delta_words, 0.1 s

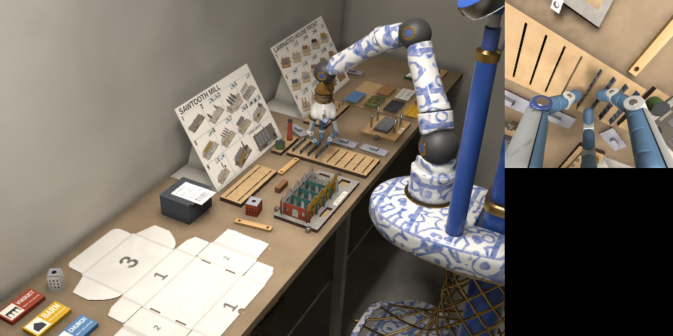R 229 1125 1985, 1 100 -1, -85 1 52, 27, tips 0 -22 147, 19 11 147, -19 10 147. Base. Camera 1180, -1 53 85, 100 1 0

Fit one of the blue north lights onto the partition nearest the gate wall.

R down 9 away 5 tipaway 0 close 1t500500500i500500500m500500500 B500500500
